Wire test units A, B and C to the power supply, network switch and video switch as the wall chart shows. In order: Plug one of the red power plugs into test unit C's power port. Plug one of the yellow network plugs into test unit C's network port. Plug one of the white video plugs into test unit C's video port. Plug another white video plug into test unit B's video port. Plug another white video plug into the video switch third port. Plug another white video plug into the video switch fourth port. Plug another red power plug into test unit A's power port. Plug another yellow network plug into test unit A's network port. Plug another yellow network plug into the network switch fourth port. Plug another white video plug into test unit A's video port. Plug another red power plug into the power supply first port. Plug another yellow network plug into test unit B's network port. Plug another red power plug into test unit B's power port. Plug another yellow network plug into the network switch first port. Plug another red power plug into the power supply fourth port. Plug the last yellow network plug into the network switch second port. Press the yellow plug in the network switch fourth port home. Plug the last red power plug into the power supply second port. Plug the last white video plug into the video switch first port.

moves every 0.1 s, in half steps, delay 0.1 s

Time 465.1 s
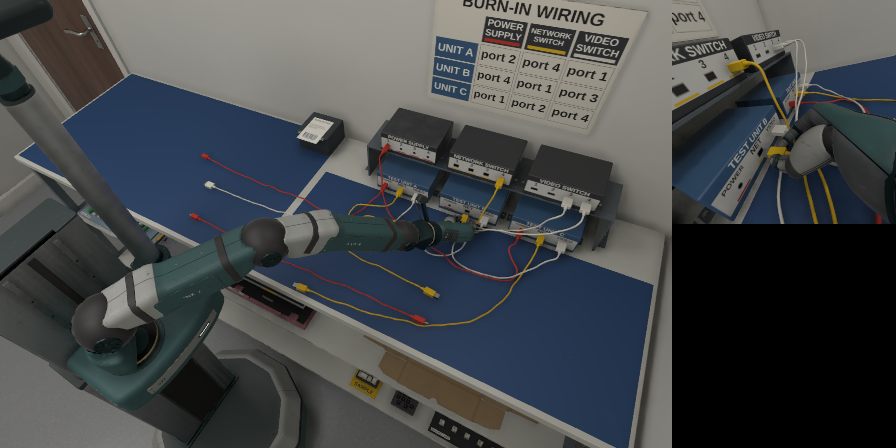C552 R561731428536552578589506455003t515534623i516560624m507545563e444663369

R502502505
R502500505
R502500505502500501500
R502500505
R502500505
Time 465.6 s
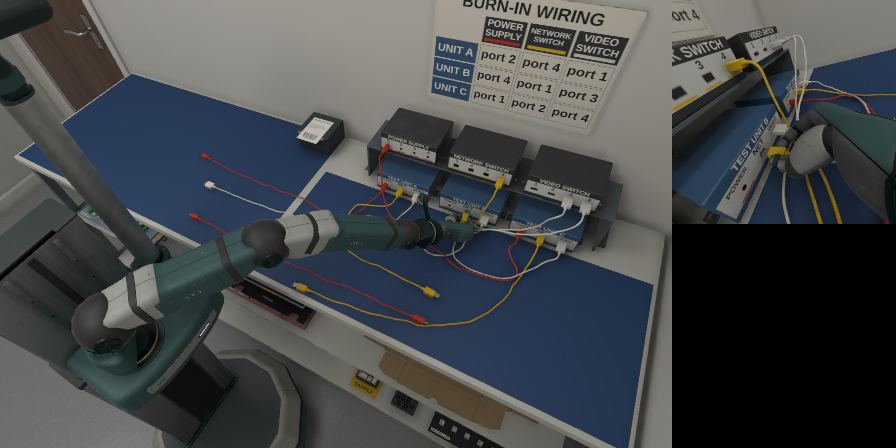C552 R562731429536551578588509454003t515534623i516560624m507545563e444664369

R503500503
R501500503
hold
hold
R500500504t502517494i503483494
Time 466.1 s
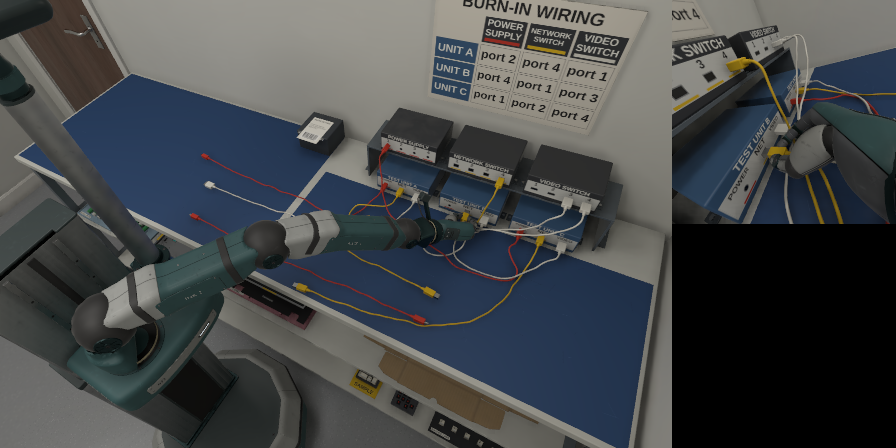C552 R562731430536551579588509454003t515535623i516560624m507545563e444666369

R501500507t503523491i504477490
R500502511500498500500t503524490i504476489
R500502515t503524490i503475489
R499498517
R498498519
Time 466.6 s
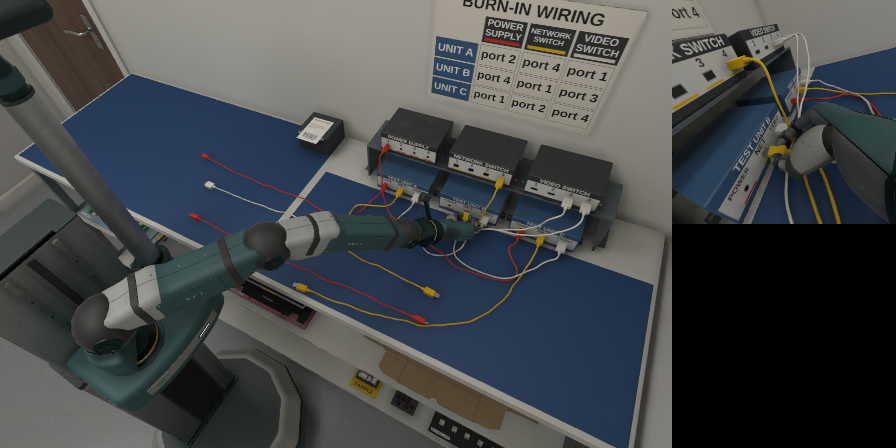C552 R563731430535551579588509454002t514536623i518560625m507545563e444667369

R497502516t504524490i503474488
R496502514500498500500
hold
R497504512
R498504510i504474489
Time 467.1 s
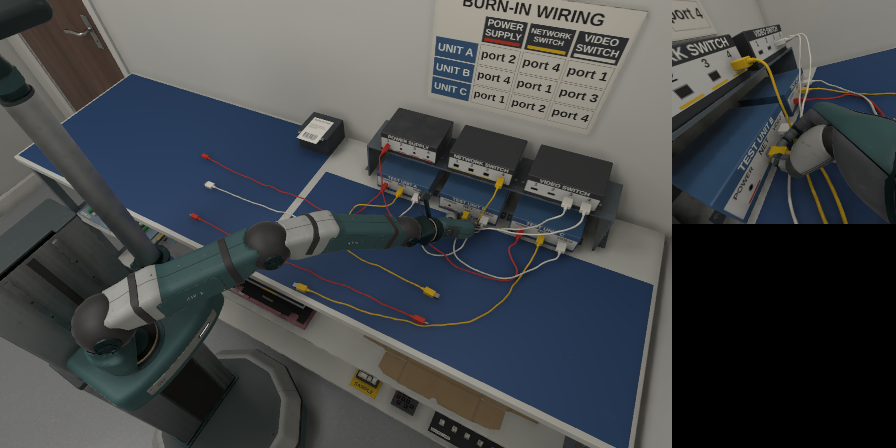C552 R563731431535550579589509455002t514536623i516560625m507545563e444667370

R499502506t503517494i503481493m500500502
R500498504500500500500t502504499i500494498m500499507
Rt501494501i498503500
Rt501493501i498504500m499499509
R497500503501500503500t501493501i499504501
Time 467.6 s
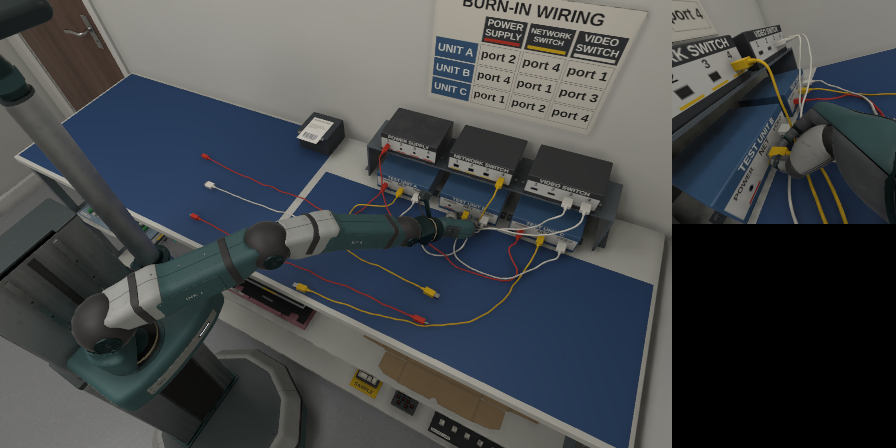C552 R563731432535550579589509455007t515532624i515563625m507543570e444667370

R497502492503502503500t501496501i500503501m500499503
R497502483505504504500t501499500m500501502
R494502480504506506500t500501500
R491504481504504506500m500501501
R490504482502504505500i500499499
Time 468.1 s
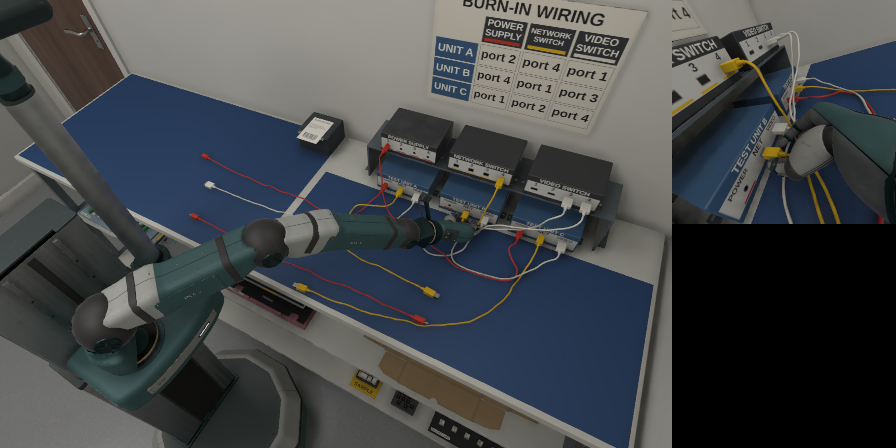C552 R561731428536549579586514452012t515529624i515566626m506544574e444663369

R494502489501502503500i499499499
Ri499499499
R500502500
hold
Rt500505500i500497500
R497504501
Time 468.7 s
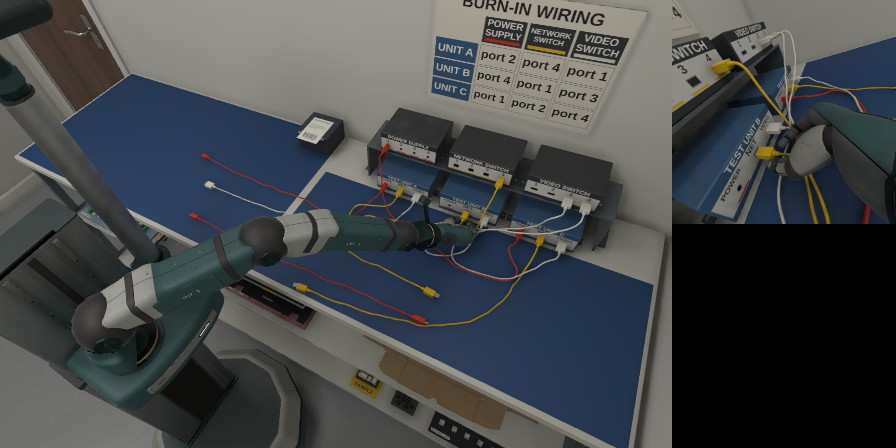C552 R561732426536550579586515451011t515529624i515565625m506544574e444661368

R497506501t500505500i500497501
Rt500505500i500497501
Rt500505500i501496500
R499498502t500505500i501493500
R500496504t500505500i501494500
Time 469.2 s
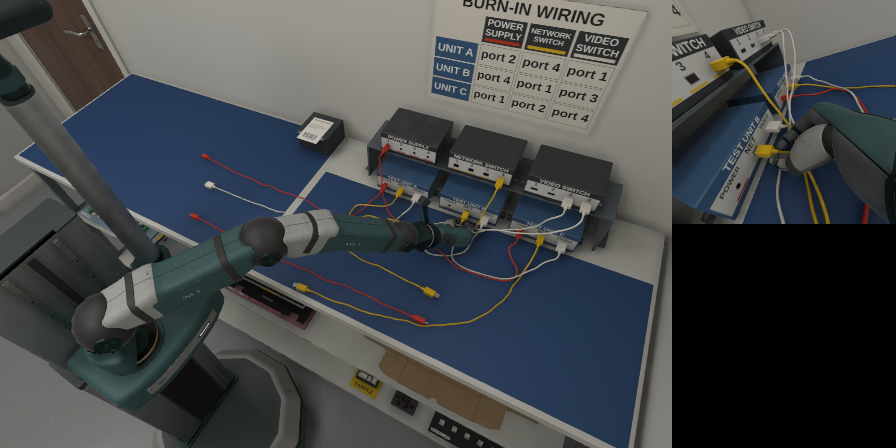C552 R560732426536550579586516451001t515536625i516560626m506544574e444662368

R500496509t500505500i500494500
R500498513500498500500t501500500i501492499
R501498516t502509497i502489496m500500499
R501498518t502517494i503481493m500500497
R502498521501498498500t503525491i504477490
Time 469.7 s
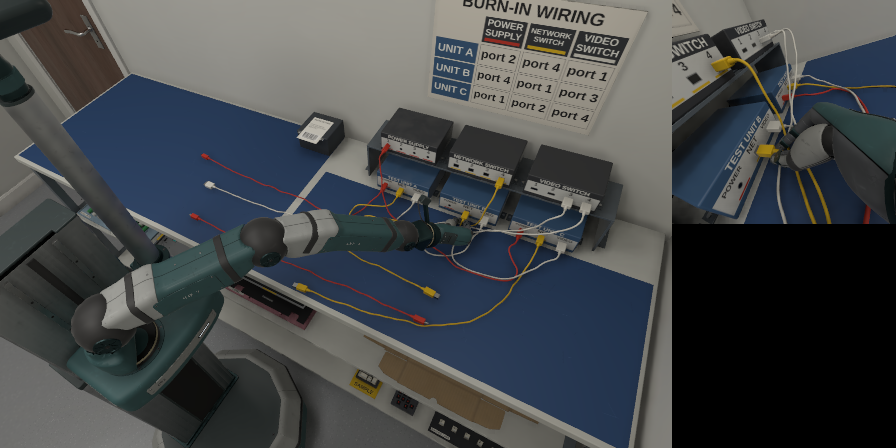C552 R560732427536550579586516451000t514538625i516555626m506544574e444662369

R504498526m500500497
R503496528m500500497
R502496525m500500497
R503494521501498498500m500500497
R505494522
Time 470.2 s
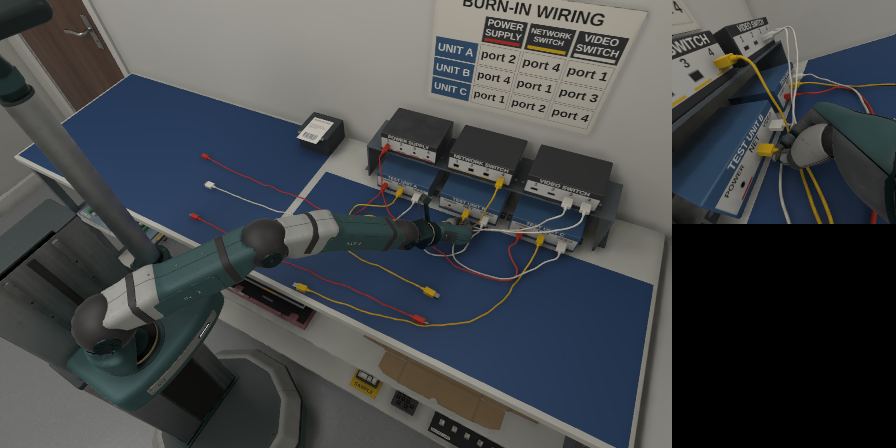C552 R561732428535550579586516452000t514541625i516555627m506544569e444664369

Rm500500497
hold
R503494521m500500497
hold
Rm500501498
hold
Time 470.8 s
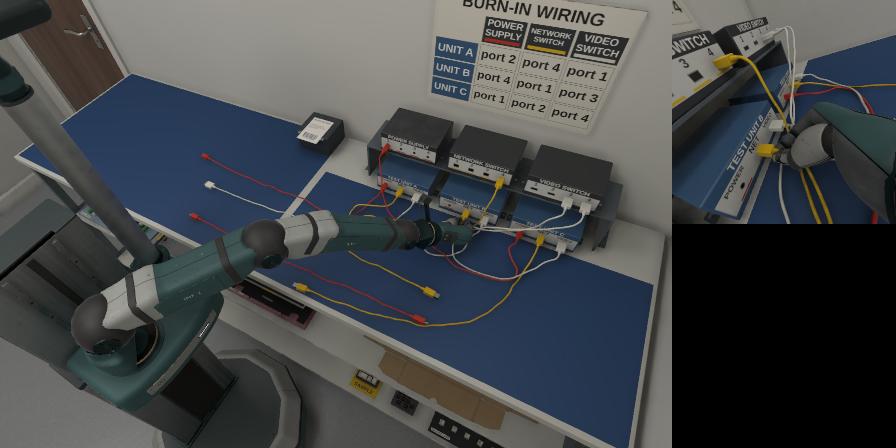C552 R561732428535550579586516452000t513541625i517554626m506545564e444664369

Rm500501499
R500496513501500498500t503514494i502484493m500500502
R500498504500500500500t502500498i500498498m500499507
R499500502t502491499i499508499m500500506
R497498503t502490500i499509500m500500504
R498496499t501490500i499510500m500500502
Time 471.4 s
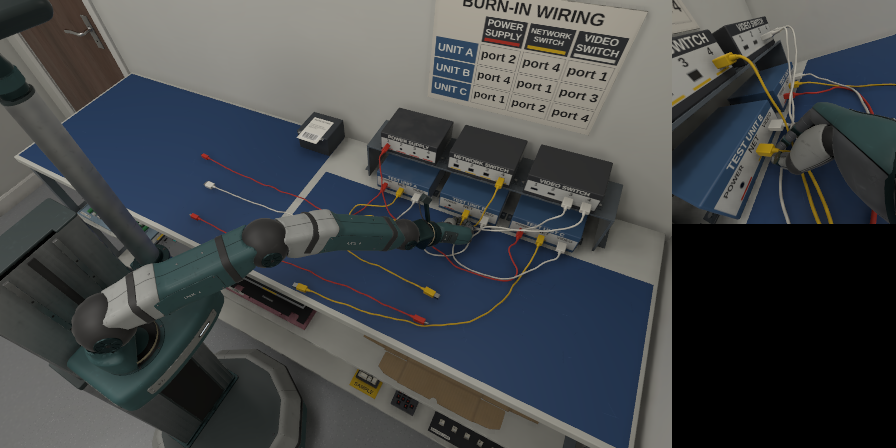C552 R561733428535550579586516451000t515536624i516557625m506544569e444664369

R500492496502502501500t500495501i499508500m500500502
R495476487t500499500m500500502
R488458479500502500500t500501500m500500502
R478448466i500499500
R471448458500504500500i500497500m500500501
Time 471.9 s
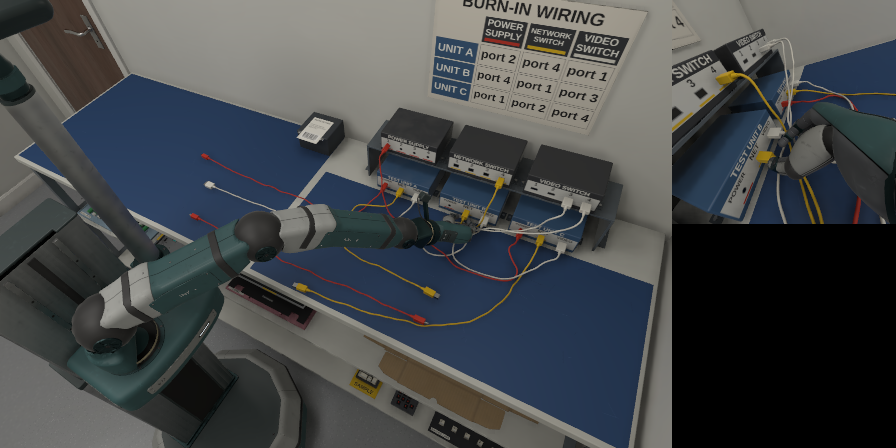C552 R558725423537550579585516450011t515530624i515566625m507544573e443652367

R474454462500504500500m500499501
R481464474
R491480487m500499501
hold
hold
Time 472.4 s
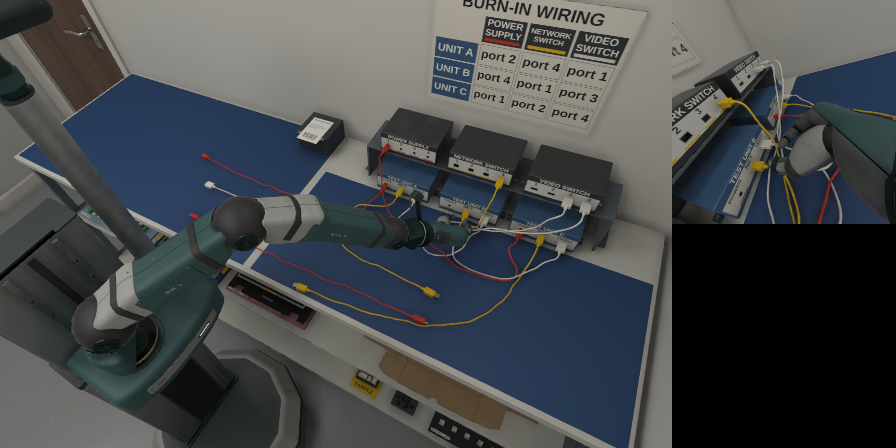C552 R554717416539550578584516448009t515530624i515564625m507543574e439641363

hold
R473494492479488497500t500496500i500504500
R446488484456474491500
R426482479440462488500
R418484478431454486500
R412486480429450487500t500499500
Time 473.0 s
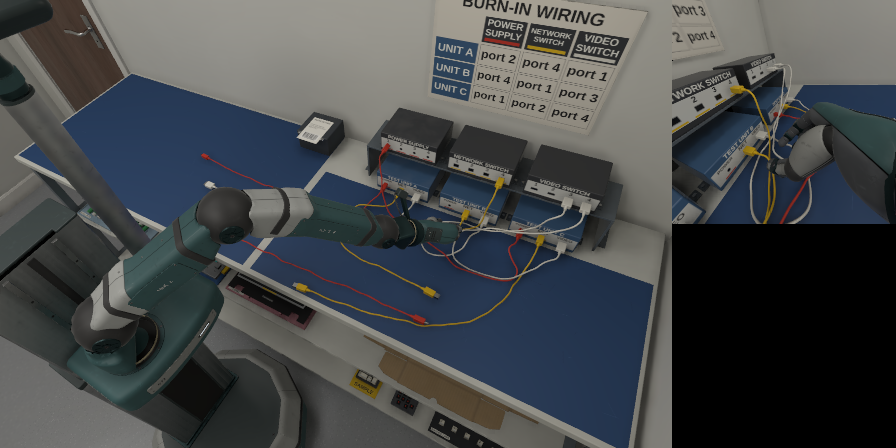C552 R544715413529568567592498461014t515527624i515567625m507543574e434631362

R410486481431448488500
R407486482431444488500
R407488482432442489500
R407490482435440488500
R407490482435438488500
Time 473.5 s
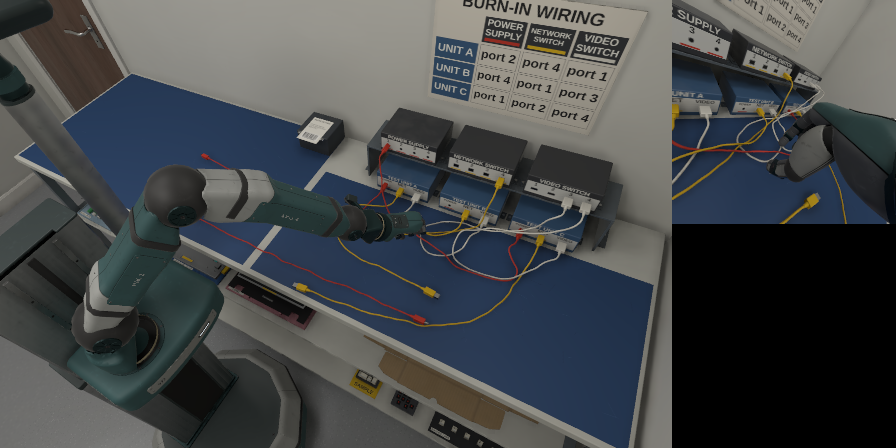C552 R517713404518597518594478526015t515526624i515567625m507543574e418611357

R407490482437436489500
R411492484441438489500
R423496485452446489500
R440498488464458492500
R468498494479476497500
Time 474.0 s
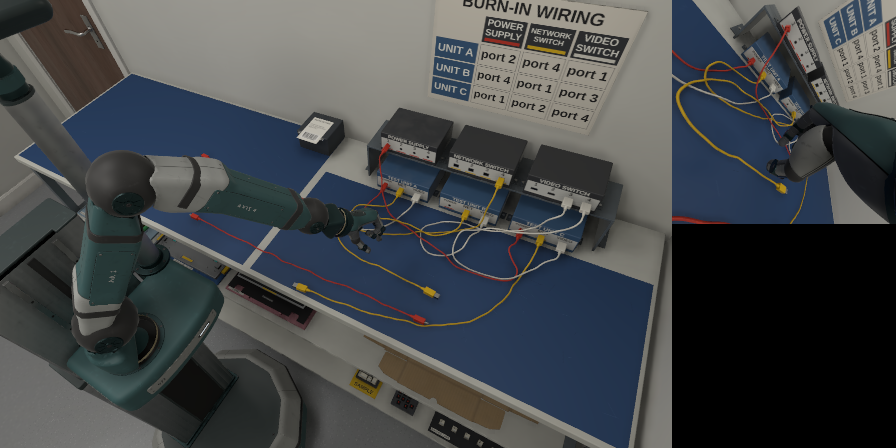C552 R496711398530594482566493575015t515526624i515567625m507543574e406602355

R490500498
hold
hold
hold
B496500500
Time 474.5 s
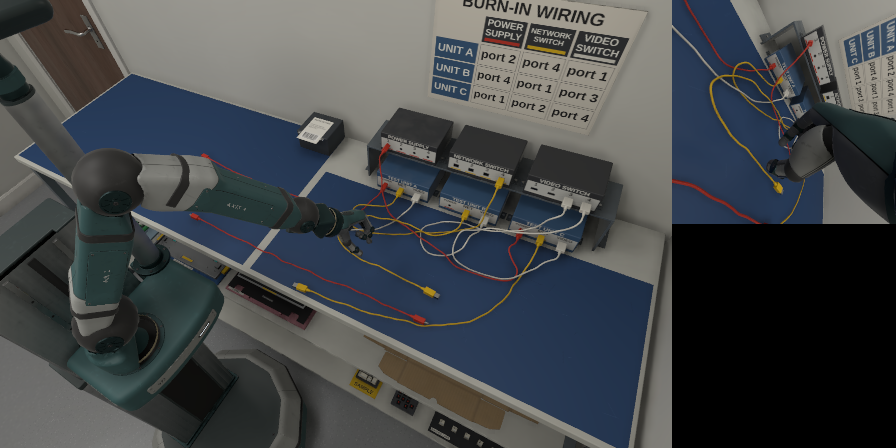C552 R492710397533592477558500582015t515526624i515567625m507543574e403601354

B488500500
B478500501
B470500501
R497498501 B462500501
B455500502
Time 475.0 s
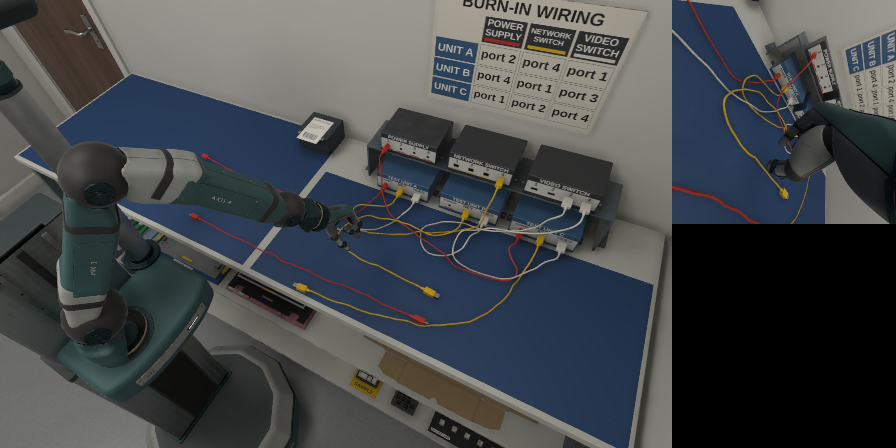C552 R483710403533592477558500582015t515526624i515567625m507543574e396601359

B449500502
B444500502
B439500502
B435500502
B432500502
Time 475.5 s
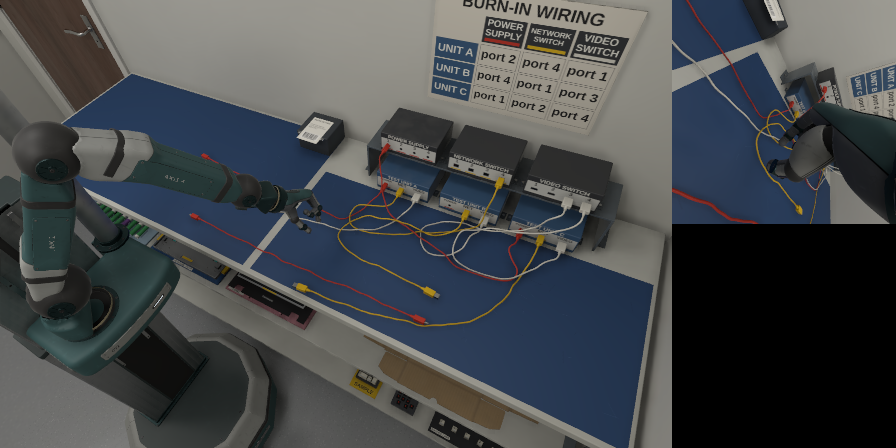C552 R453710421533592477557500582015t515526624i515567625m507543574e365601377

B431500502
B431500502
B432500502
B435500502
B438500502
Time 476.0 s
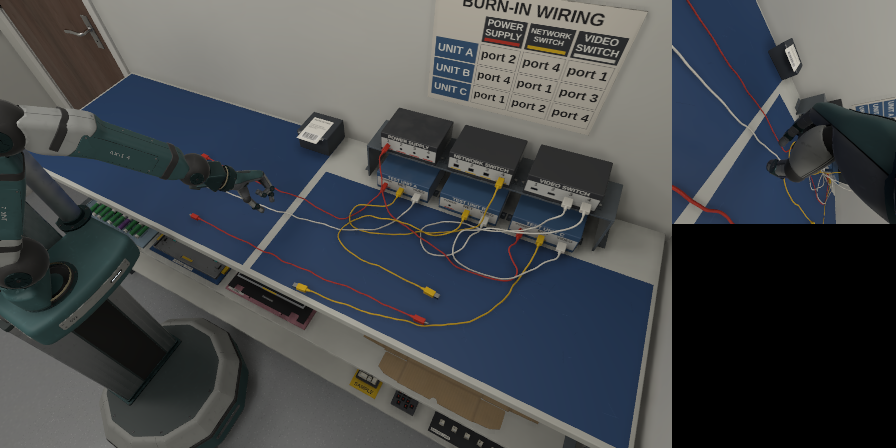C552 R423710439533592477557500582015t515526624i515567625m507543574e338601393

B442500502
B447500501
B453500501
B460500501
B468500501
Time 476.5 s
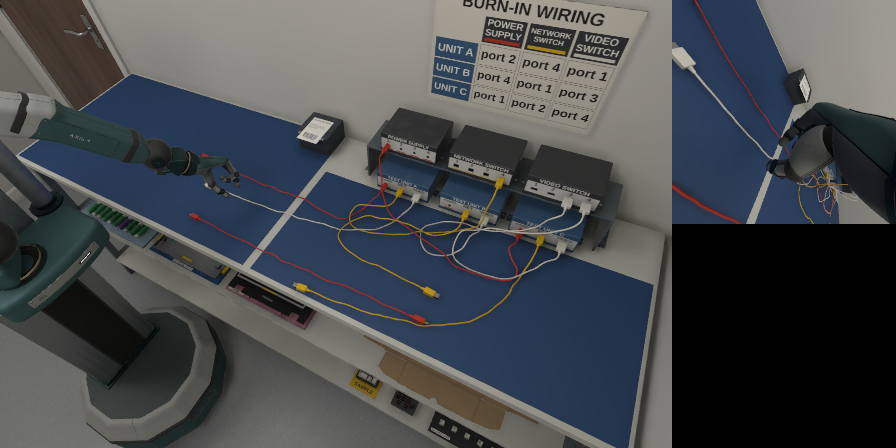C552 R396710455533592478556500583015t515526624i515567625m507543574e308601410

B477500501
B485500500
hold
hold
hold
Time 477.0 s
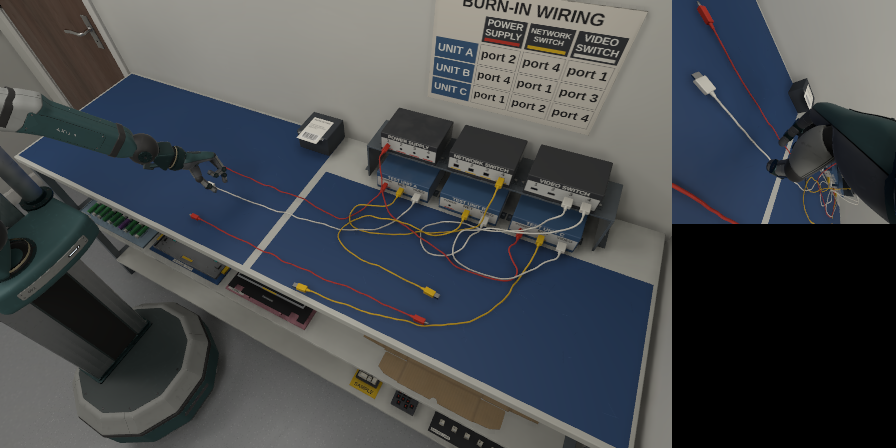C552 R389710459533592478556500583015t515526624i515567625m507543574e302601414

hold
hold
hold
hold
R470508489
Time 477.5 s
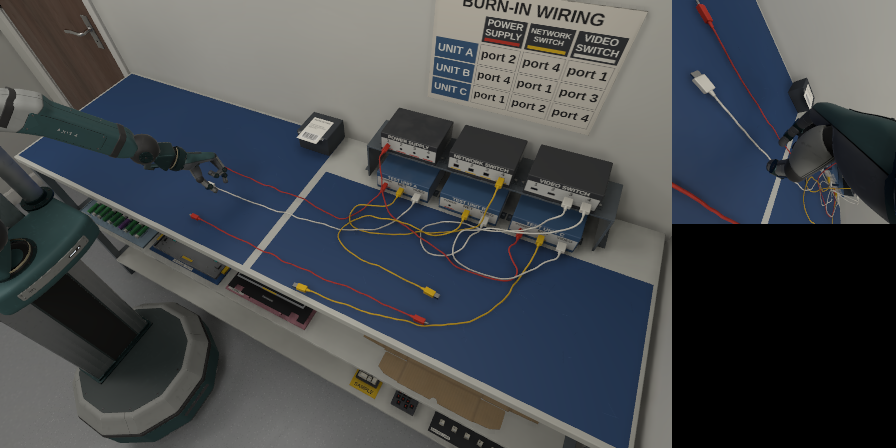C552 R390710458533592478556500583015t515526624i515567625m507543574e302601414

R438518476500498500500
R414526467499496497500
R402532464498494499500
R413528469
R436520476500498500500
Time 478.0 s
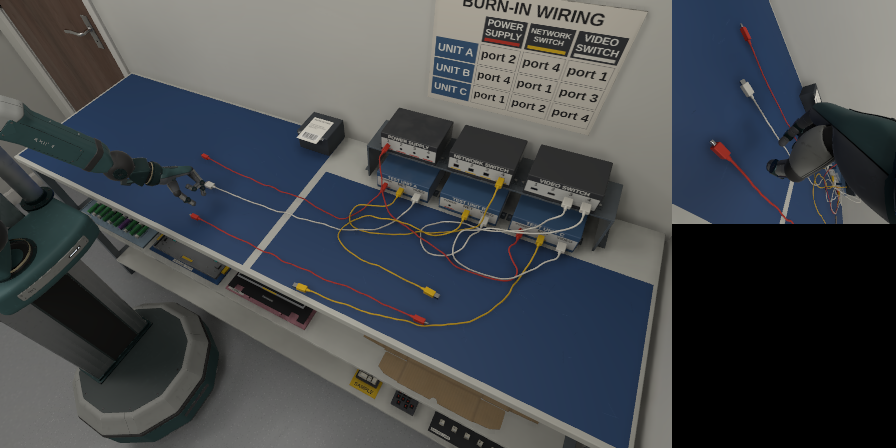C552 R370717451535591478553500585015t515526624i515568625m507543574e294597411

R466512487500498500500
R488504497
hold
hold
R499528506500498500500
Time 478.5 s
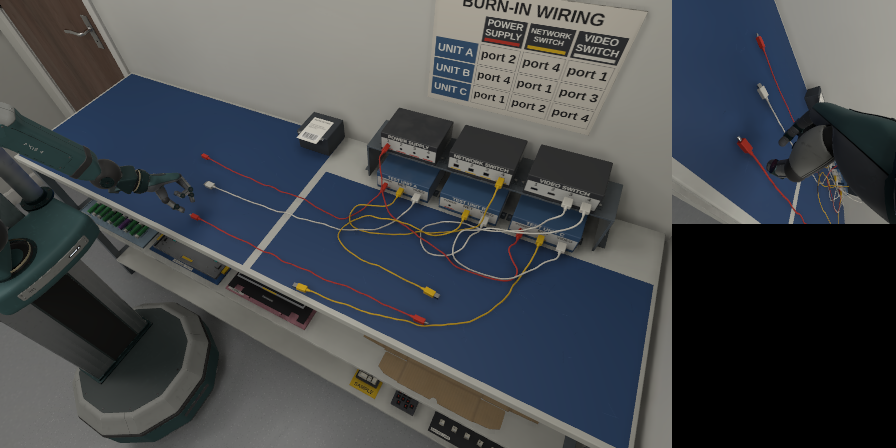C552 R363719449535591479552499585015t515526624i515568625m507543574e291596409

R497558512500496500500
R498566514
R497558512500498500500
R496544505500498500500
R499532502
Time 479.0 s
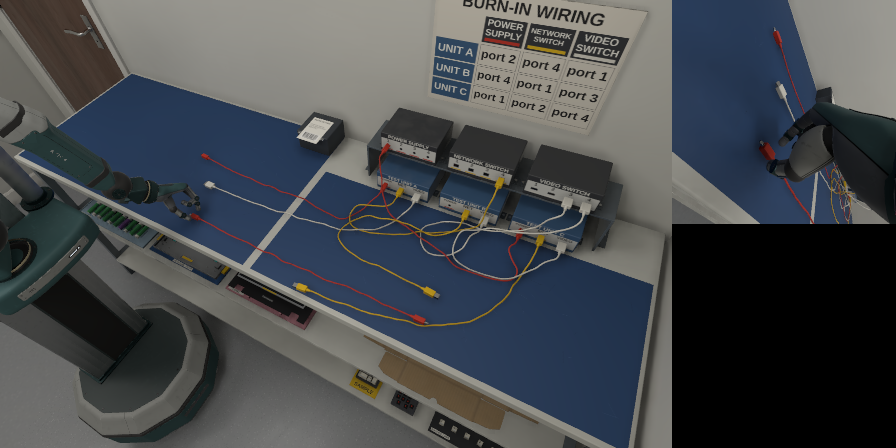C552 R363733451536591479550500586015t515526624i515568625m507543574e302602417

R499516502
hold
hold
Rt501505500i500496500
hold
hold
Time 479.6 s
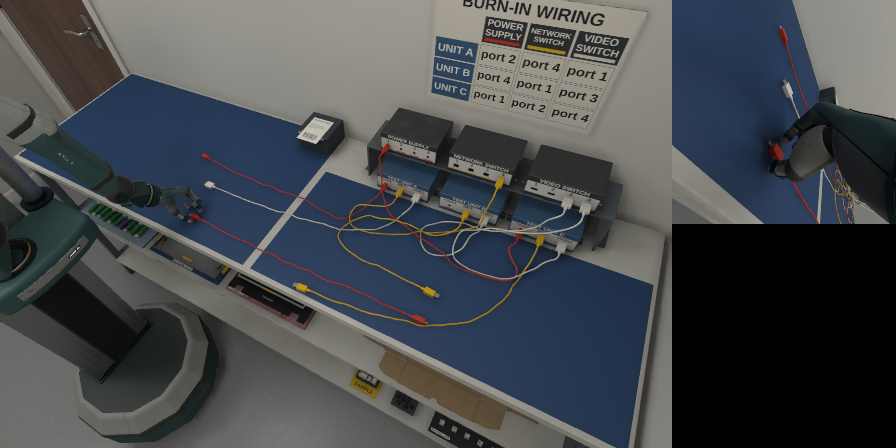C552 R363735452536591480550500587014t514526624i515567625m507543574e305604419

R500502500t501505500i501495500
Rt501505500
Rt501506500i501495500
Rt500505500i500494500
Rt500506500i500494500
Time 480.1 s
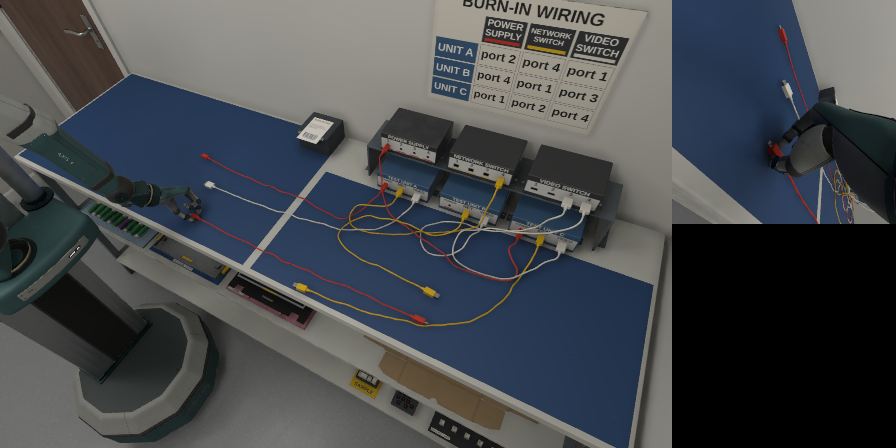C552 R363735452536591480550499587005t515533625i515563626m507543574e305604419

Rt500506500i501492500
Rt500506500i501491499
Rt500504499i501492498
Rt501510496i502487495m500500498
Rt502515494i503481493m500500497
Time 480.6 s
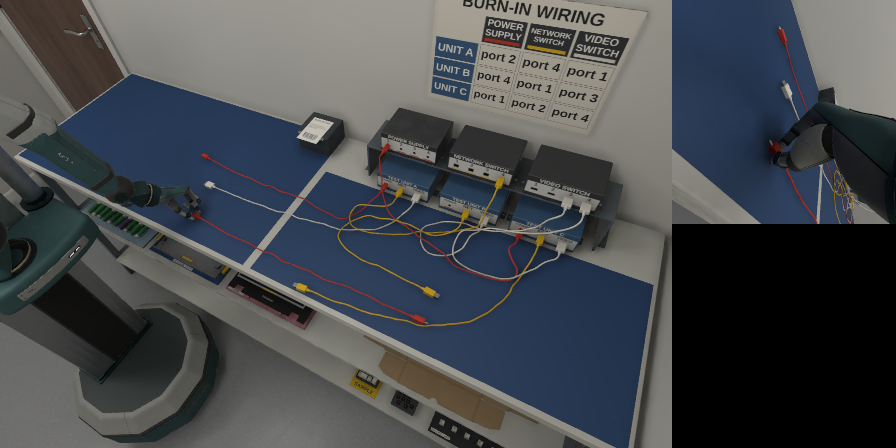C552 R363735452536591480550499587001t515536625i515560627m507543574e305604419

Rt502516493i503480492m500500497
Rt502516494m500500497
Rm500500497
R499500497i504480493m500500497
R499480497m500500497
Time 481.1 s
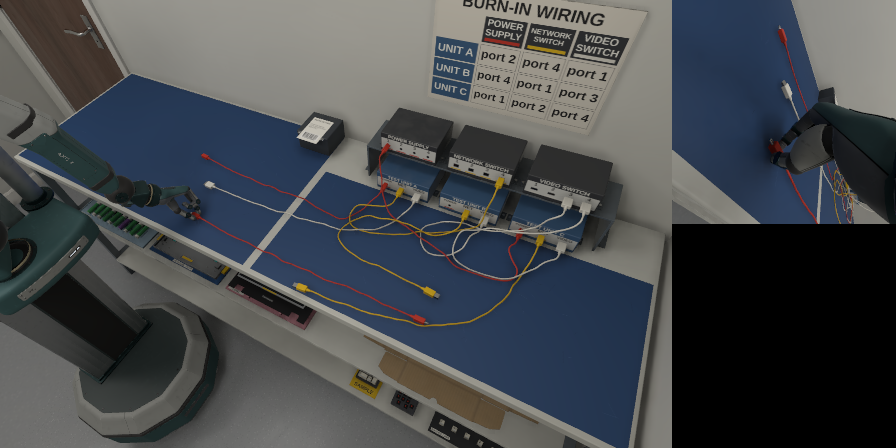C552 R363735452536591480550499587000t515537624i515559626m507543569e305604419

R499460497
R499466497t502511497i501485495m500500497
Rt501507498i499489496m500500497
Rt502508498
Ri501490497m500501498
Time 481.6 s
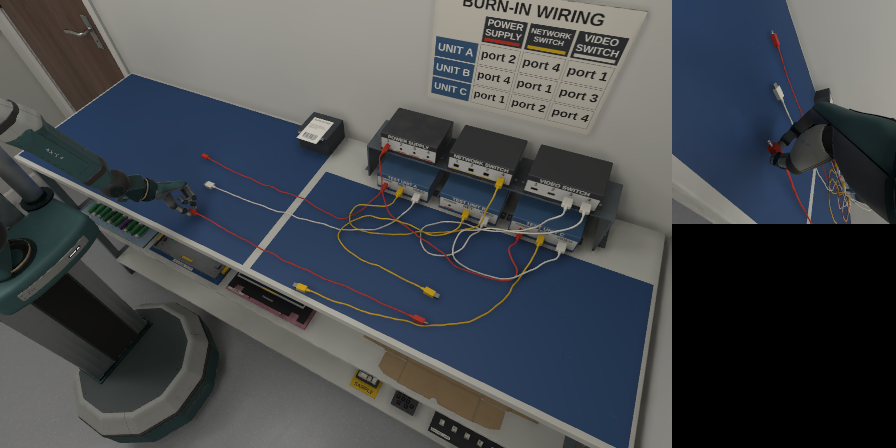C552 R363729452536591479550500586001t515535625i516558626m507543565e300601416

Rt502510497i501491497
R500484500
R500454500
R509440509505512513500
R526446525510534535500
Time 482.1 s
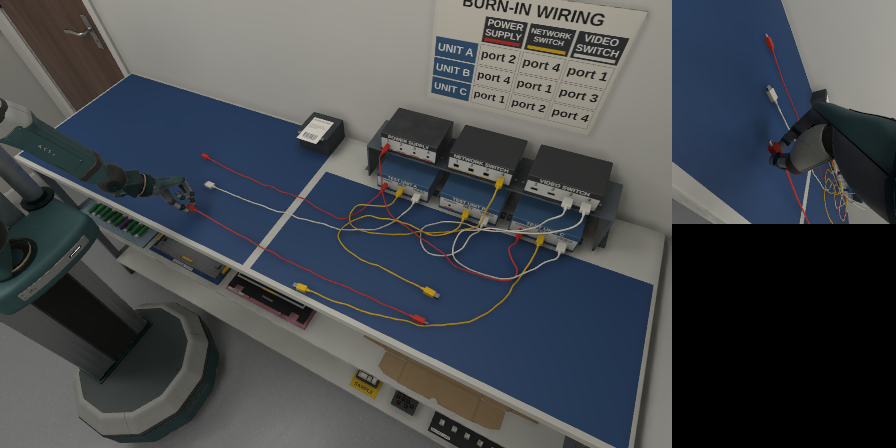C552 R363723452534592480551500586001t515535625i516559626m507545563e296598413

R540464538514550552500
R545484542512560556500
R544496540507566556500t502511497i502490497
R544502540503568552500t502512496i502488496
R541504541500570548500t502514496i502487496
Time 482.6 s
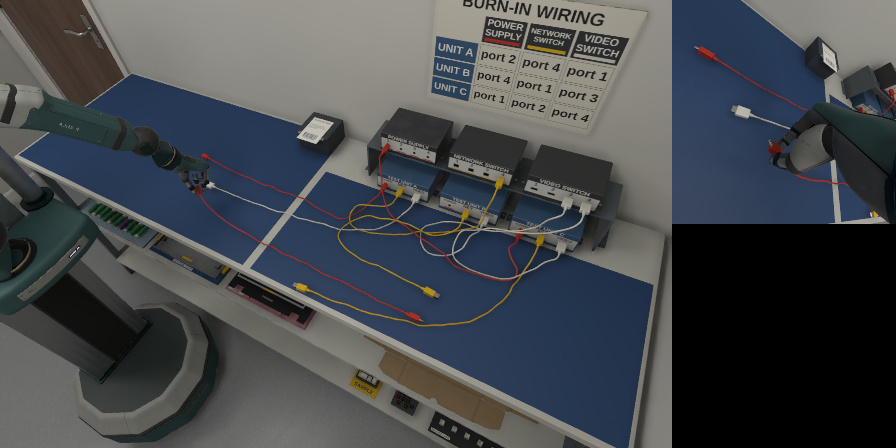C552 R372717462478596486582526550001t515536625i516559626m507545563e301601416

R539504540495574546500t502515495i502485495
R539504540487574543500t503517494i503483494
R539504540482574540500t503518494i503482493m500501499
R535514538477570536500
R532534536475564530500t503517494
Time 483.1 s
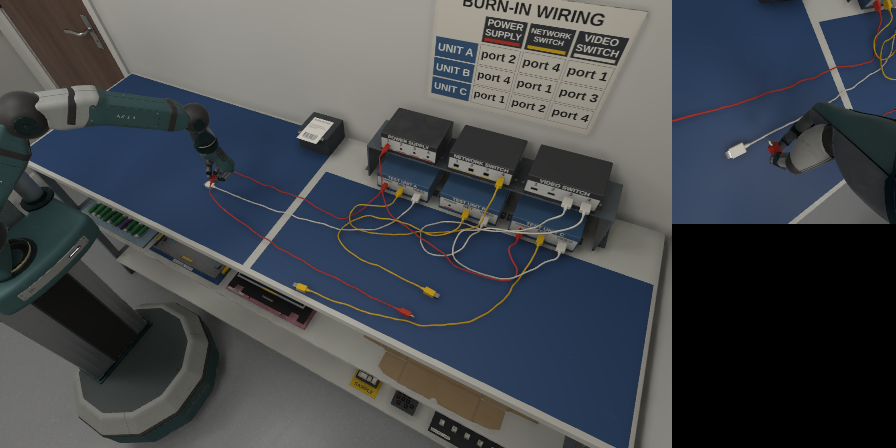C552 R381718474438578508577562486000t515536625i516558626m507545563e320619428

R525552533479546521500
R517564534490520508500
R512556536497502501500
R514538537501496498500
R513520530501496498500t502515495i502485495
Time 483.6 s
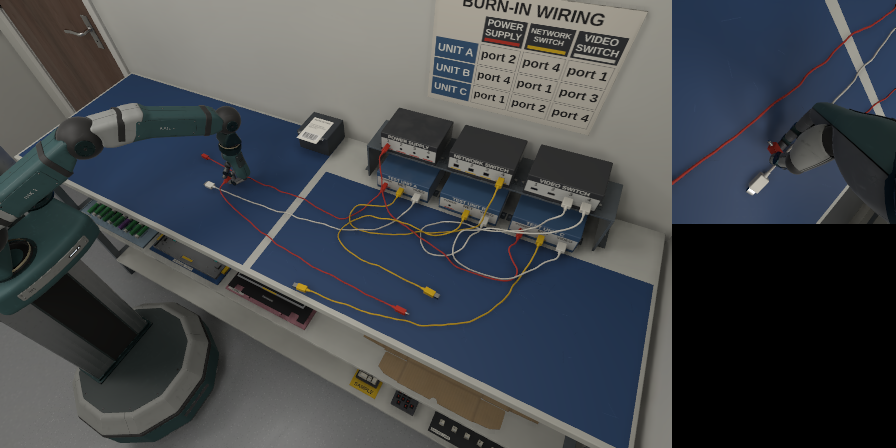C552 R386731485431571516561568459001t515536625i516558626m507545563e332644438

Rt502510497i502490497
R501500503t501509497i501491497
Rm500499501
hold
Rt501508498i501492498
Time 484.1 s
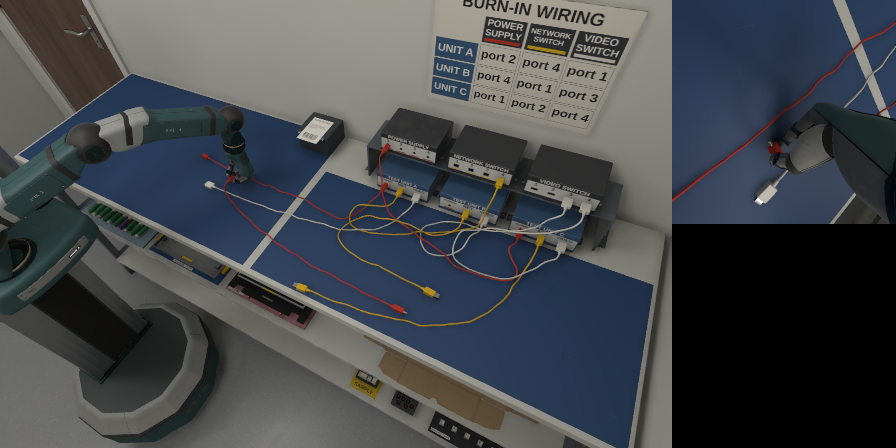C552 R388733488432571515562568460001t515536625i516559626m507545563e333651440

Rt501503499i501497499m500501500
Rt500499500i500501500m500501499
Rt500497500i500503500
Rt500495500i499505500
Rt500489500i499511499m500500502
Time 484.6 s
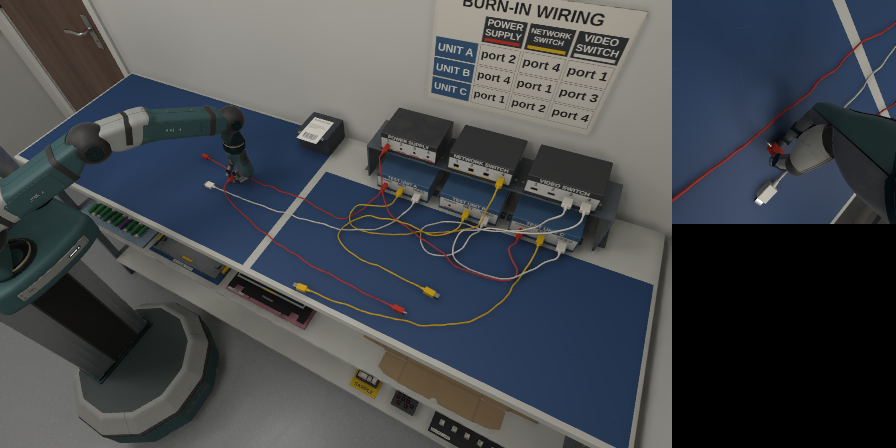C552 R388733488432571515562568460005t515533625i516561626m507546563e333651440

Rt500492500i499508499m500497505
Rm500498508
Ri500505500m500499504
Rm500500502
R501498498m499500502
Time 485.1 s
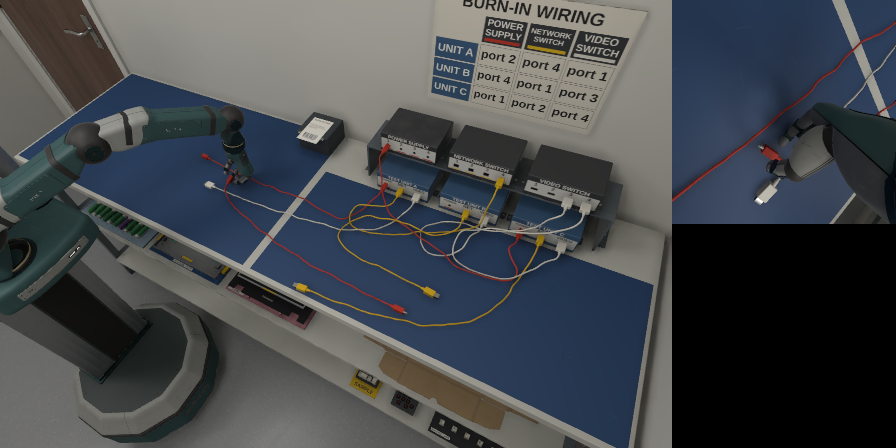C552 R388733488432571515562568460015t515525625i515566625m507543569e333650440

R503480497i499505501
R504460495t500501500m500500502
R500458489508504486500i500500501m500500502
R492470483518508471500i500497500m500500502
R485476480523508464500m500500502
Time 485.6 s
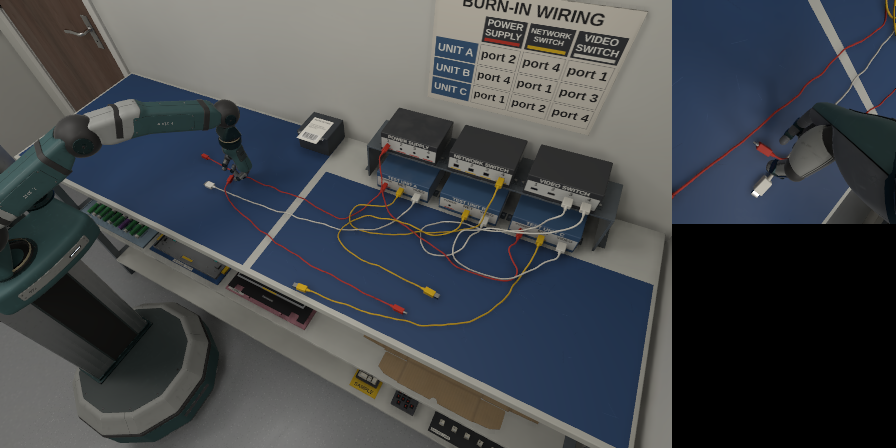C552 R389726486437575520566565462017t515525625i515571626m506543572e331643438

R482488476529510456500m500501502
R482504472535514448500
R478510466542516442500
R475514462545516439500
R477518463546514437500
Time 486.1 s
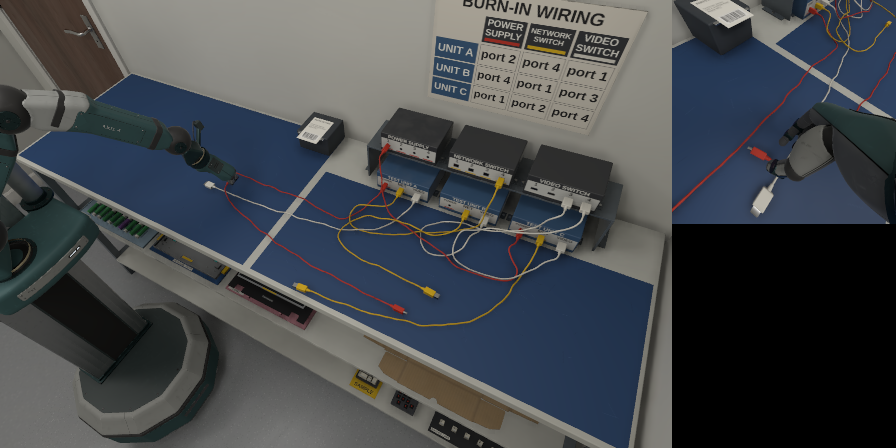C552 R384726479486582555589535470016t515526625i515569625m506544574e312611424

R478520466545512439500
R479520469543512445500
R483520475539510454500
R489516482529506465500
R495510491515504481500
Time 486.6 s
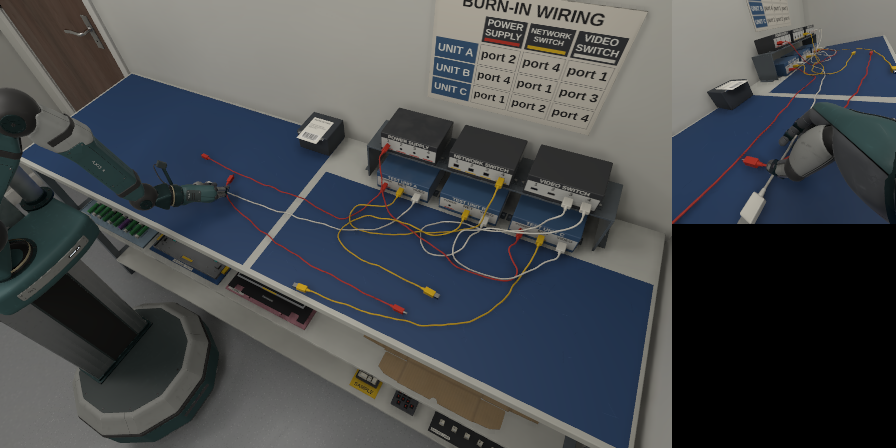C552 R381729473524556579595504469016t515526625i515569625m506544574e317615425

R499506497
hold
R500504500500500500500
hold
R502502510
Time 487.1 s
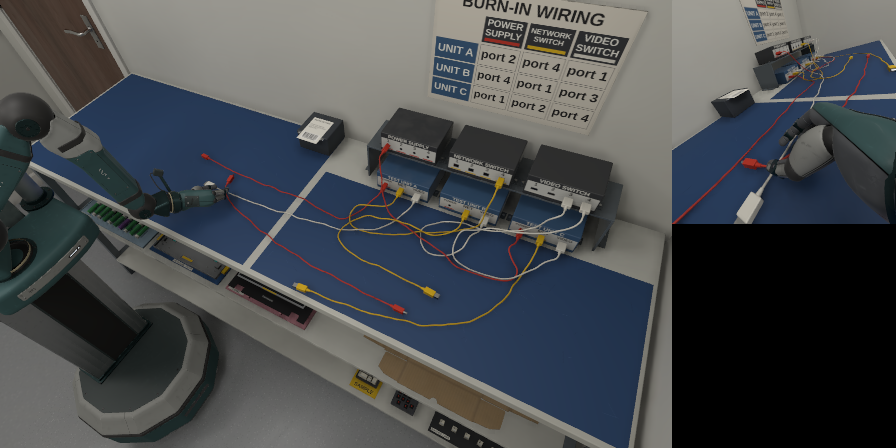C552 R381730473527551581595500468016t515526625i515569625m506544574e321620427

R508506535500494500500
R513512554500492500500
R512518560500492500500
R511522553500492500500
R507524534
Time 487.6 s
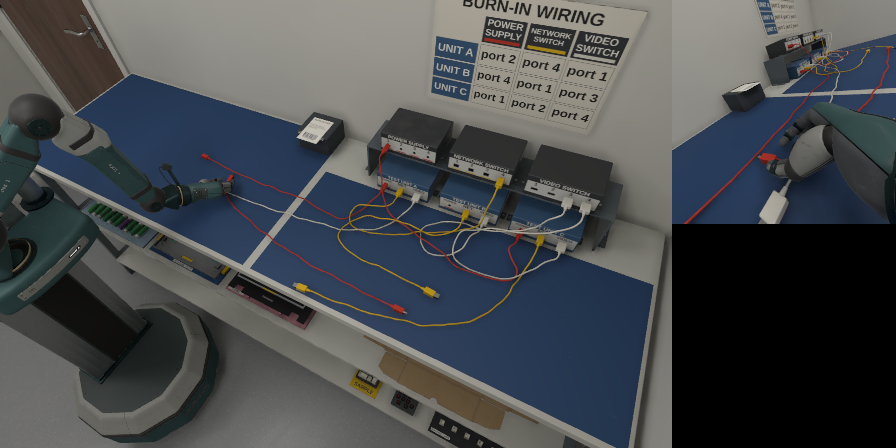C552 R383733484522551583597500474016t515526625i515569625m506544574e322623432

R504520515500498500500
R502510505
R500504500
hold
Rt499499500
Rt499505500i500495500
hold
